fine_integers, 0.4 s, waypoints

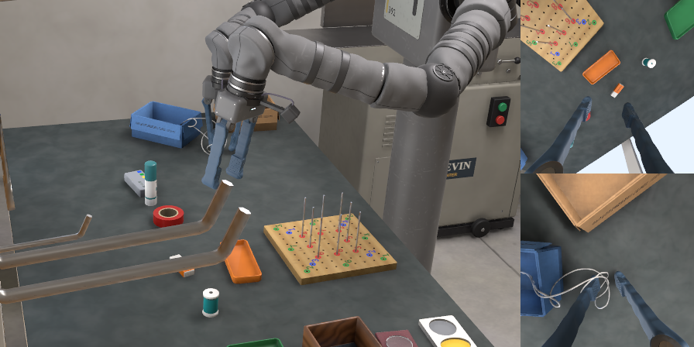R 521 -49 21, 0 0 -100, -88 48 0, 30. L 669 419 185, 20 -3 -98, 78 61 14, 62. Camera 1106 1764 899, -32 -84 -45, -94 33 5
52102,-4908,2115,15961,-27029,1,3048,66917,41923,18528,13031,26456,934,6210

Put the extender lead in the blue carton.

52080,-4922,1078,15858,-27120,-60,48,66922,41920,18527,13030,26457,931,6210
